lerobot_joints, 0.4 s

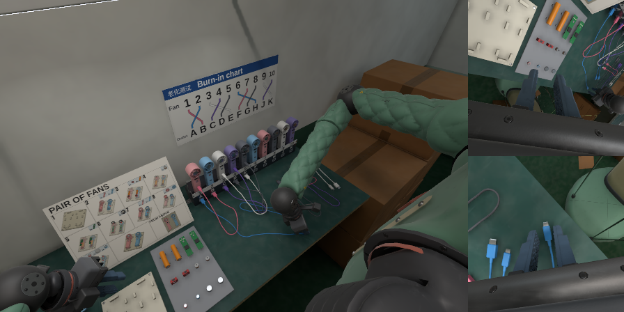R joints 74 28 -116 127 -103 93 45, 382 -89 43, -24 -40 -88, -86 51 0, 22. L joints 108 104 -118 126 -75 65 -147, 486 514 255, 14 -48 -87, 24 -83 50, 24. Torso joints 796. Base. Camera 122 372 842, 64 -40 -66, -57 -82 -5
{"right_j1.pos": 73.5, "right_j2.pos": 28.4, "right_j3.pos": -116.3, "right_j4.pos": 127.1, "right_j5.pos": -103.2, "right_j6.pos": 92.8, "right_j7.pos": 45.3, "right_grip.pos": 20, "left_j1.pos": 107.9, "left_j2.pos": 104.1, "left_j3.pos": -118.0, "left_j4.pos": 126.3, "left_j5.pos": -75.3, "left_j6.pos": 65.5, "left_j7.pos": -146.6, "left_grip.pos": 22, "t1.pos": 796.0, "forward.pos": 0.0, "left.pos": 0.0, "turn_left.pos": 0.0}

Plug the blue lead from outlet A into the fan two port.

{"right_j1.pos": 72.4, "right_j2.pos": 27.8, "right_j3.pos": -117.6, "right_j4.pos": 125.0, "right_j5.pos": -104.7, "right_j6.pos": 91.4, "right_j7.pos": 45.1, "right_grip.pos": 20, "left_j1.pos": 107.9, "left_j2.pos": 104.1, "left_j3.pos": -117.9, "left_j4.pos": 126.2, "left_j5.pos": -75.2, "left_j6.pos": 65.6, "left_j7.pos": -146.7, "left_grip.pos": 22, "t1.pos": 795.3, "forward.pos": 0.0, "left.pos": 0.0, "turn_left.pos": 0.0}
